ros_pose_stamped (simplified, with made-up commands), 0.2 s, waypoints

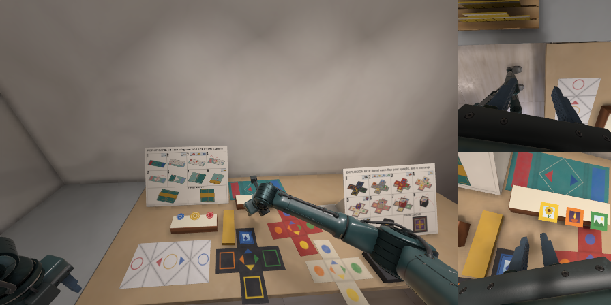R 563 -147 894, 49 -1 -87, 35 -92 21, 22. L 271 382 942, 0 -1 -100, 96 -26 1, 65. Base. Camera 119 -6 1432, 86 -6 -50, -6 -100 0
right_pose: {position: {x: 0.5634, y: -0.1467, z: 0.8944}, orientation: {x: 0.946, y: 0.197, z: 0.249, w: 0.057}}
right_gripper: {position: 0.0221}
left_pose: {position: {x: 0.2710, y: 0.3820, z: 0.9425}, orientation: {x: 0.795, y: 0.607, z: -0.001, w: 0.004}}
left_gripper: {position: 0.0649}
base: {forward: 0.0000, left: 0.0000, turn_left: 0.000}

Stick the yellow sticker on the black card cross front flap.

right_pose: {position: {x: 0.5678, y: -0.1500, z: 0.8942}, orientation: {x: 0.924, y: 0.268, z: 0.262, w: 0.083}}
left_pose: {position: {x: 0.2713, y: 0.3824, z: 0.9423}, orientation: {x: 0.795, y: 0.607, z: -0.001, w: 0.004}}
base: {forward: 0.0000, left: -0.0001, turn_left: 0.000}
